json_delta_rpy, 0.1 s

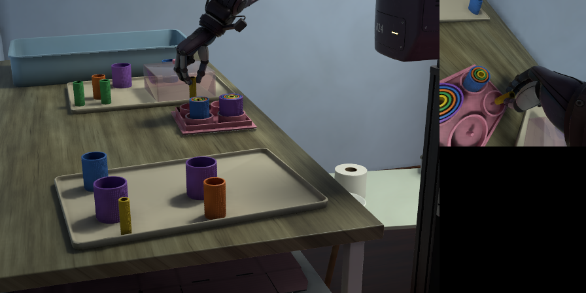R 448 -300 98, 2 -3 -100, 99 14 1, 10, tips 13 27 104, 20 49 105, 5 50 105, -9 36 47, -19 35 43. Base. Camera 745 1162 475, -22 -91 -34, -97 24 -2

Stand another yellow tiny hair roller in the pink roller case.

{"arm": {"position": {"x": -0.3, "y": -0.2, "z": -2.2}, "grip": 0.00}}
